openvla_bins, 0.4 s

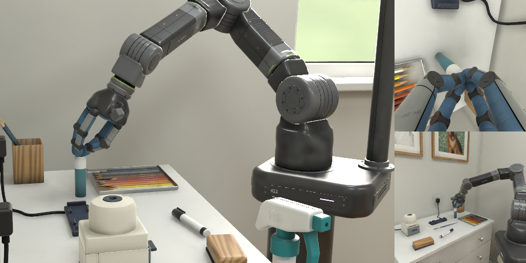R -253 44 1375, -51 86 3, -78 -48 40, 0, tips 0 0 143, 9 4 148, 3 14 149, -5 9 145. Camera 438, 3 -98 -21

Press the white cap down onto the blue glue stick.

127 122 127 128 128 128 0 128 128 128 128 128 128 128 128 128 128 128 128
